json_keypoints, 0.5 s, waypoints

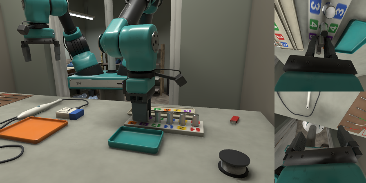R 566 -100 172, 0 0 -100, 31 -95 0, 94. L 756 295 30, 0 0 -100, 99 -16 0, 27. Camera 1236 352 217, -96 -14 -25, -14 99 -2
{"right": {"points": [565.5, -100.3, 291.8, 547.9, -45.9, 171.9, 583.3, -154.3, 171.8]}, "left": {"points": [755.9, 295.3, 150.4, 778.8, 291.5, 30.3, 732.5, 299.2, 30.4]}}

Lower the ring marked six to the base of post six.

{"right": {"points": [565.6, -100.4, 291.6, 548.0, -46.0, 171.7, 583.4, -154.4, 171.6]}, "left": {"points": [732.4, 298.2, 201.1, 749.5, 279.9, 81.4, 707.8, 301.4, 81.4]}}
